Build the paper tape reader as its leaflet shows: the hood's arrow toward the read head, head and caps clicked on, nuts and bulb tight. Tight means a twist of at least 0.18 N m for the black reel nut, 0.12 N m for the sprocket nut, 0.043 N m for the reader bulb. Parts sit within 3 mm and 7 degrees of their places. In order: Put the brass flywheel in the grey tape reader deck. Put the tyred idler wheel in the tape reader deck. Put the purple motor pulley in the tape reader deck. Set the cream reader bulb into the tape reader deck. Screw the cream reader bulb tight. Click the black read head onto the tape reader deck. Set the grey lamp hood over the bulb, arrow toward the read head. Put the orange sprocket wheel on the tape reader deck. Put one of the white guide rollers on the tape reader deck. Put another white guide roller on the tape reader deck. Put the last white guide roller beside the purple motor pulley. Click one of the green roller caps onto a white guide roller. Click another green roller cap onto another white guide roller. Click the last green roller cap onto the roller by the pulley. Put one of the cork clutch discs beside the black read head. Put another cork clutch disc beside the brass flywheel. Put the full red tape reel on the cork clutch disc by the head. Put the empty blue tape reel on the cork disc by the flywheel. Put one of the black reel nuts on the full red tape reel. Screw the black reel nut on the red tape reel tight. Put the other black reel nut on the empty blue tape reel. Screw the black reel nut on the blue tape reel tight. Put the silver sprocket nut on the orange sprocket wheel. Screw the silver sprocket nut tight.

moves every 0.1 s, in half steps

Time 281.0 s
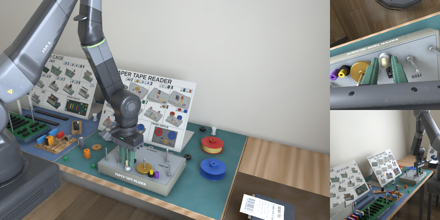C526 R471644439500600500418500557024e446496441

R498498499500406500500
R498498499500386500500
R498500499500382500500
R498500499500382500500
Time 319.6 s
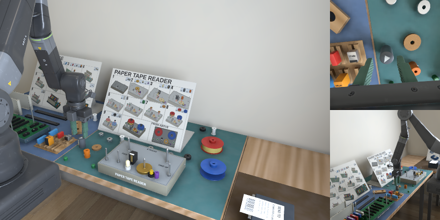C526 R415646489500600500591500458045e397498472

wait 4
R501500498
hold
hold
hold
R503516497
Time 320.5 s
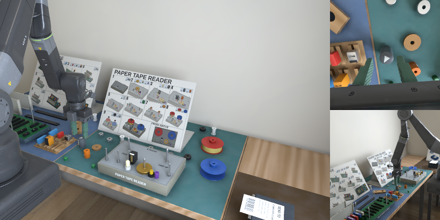C526 R415647489500600500591500458045e397499472

R506534496
R503538497
R501532498500500500460
R501518498500500500460
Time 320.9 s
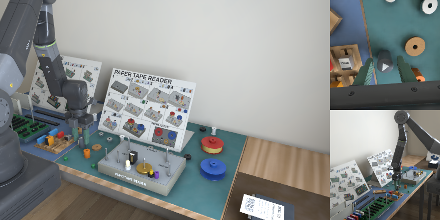C526 R416654488500600499591500458045e398505478

R501506498500500500460
hold
R499500497501500498465
hold
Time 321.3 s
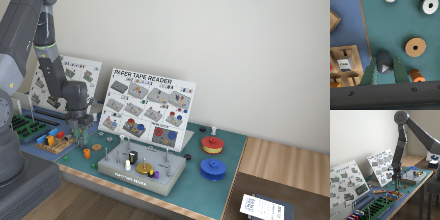C526 R416655488500600500591499458028e398506478

hold
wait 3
R501472498
R501442498
R507412492
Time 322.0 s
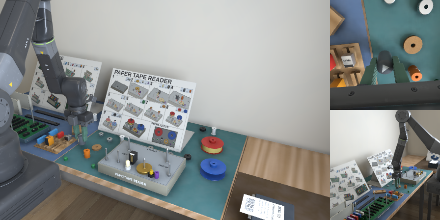C526 R416649488501600500591499458028e397501474

R518398481499506502500
R541406463499532502500
R561430445500560500500
R569456439500580500500
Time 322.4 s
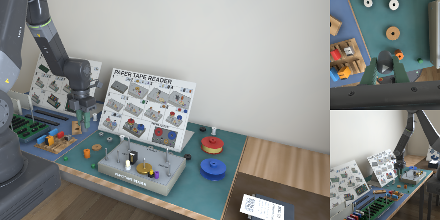C526 R424630481500600500579500439028e402485456

R564474442500588500500
R559486448499590497500
R555492449499590497500
R552494452500590500500
